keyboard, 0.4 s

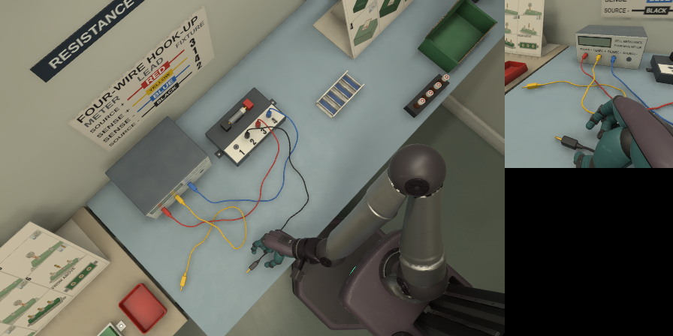R 27 1122 -26, -42 80 -42, -71 0 70, 23, tips 15 20 124, 15 73 125, 6 43 74, -10 40 66, -21 39 59. Base. Camera 1160, 0 98 22, 100 0 0

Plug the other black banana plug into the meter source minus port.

> a2 f2 s2 x5 thumb 0 6 0 index 0 -5 0
